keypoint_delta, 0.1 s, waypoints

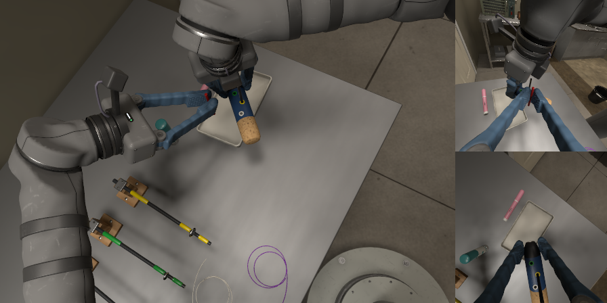R -78 595 357, -1 97 23, 96 -6 27, 30. L -113 511 276, 73 48 48, 56 -2 -83, 3. Camera 1579, -14 93 34, 99 15 0

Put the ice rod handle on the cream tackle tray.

R491494506531498513473502495 L512494502497500504502500496
